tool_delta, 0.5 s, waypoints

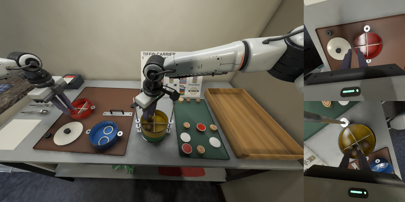R -14 401 298, -9 99 7, -65 -1 -76, 29. L -436 411 343, 0 100 0, 6 0 100, 22. Base. Head 0 45. Camera 503, 0 71 71, 100 0 0

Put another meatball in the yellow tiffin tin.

R501501508500500500498 L500500500500500500500 B500500500
